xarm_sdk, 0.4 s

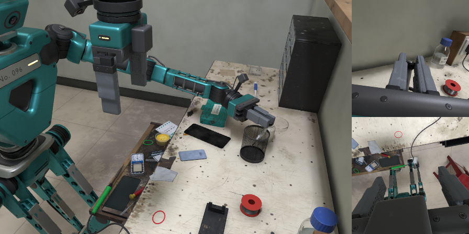R 492 -149 396, 0 0 -100, 0 -100 0, 94. L 758 221 156, 82 -57 -2, -57 -82 1, 16. Camera 700 -532 627, -25 80 -55, 95 31 2
right.set_servo_cartesian([491.8, -149.3, 395.9, 180.0, 0.0, 0.0])
right.set_gripper_position(850)
left.set_servo_cartesian([758.0, 220.7, 156.1, 164.5, -88.9, -19.5])
left.set_gripper_position(149)

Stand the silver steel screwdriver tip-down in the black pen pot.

right.set_servo_cartesian([491.7, -149.5, 395.8, 180.0, 0.0, 0.0])
left.set_servo_cartesian([758.1, 220.9, 131.8, 169.1, -88.9, -24.0])
left.set_gripper_position(3)
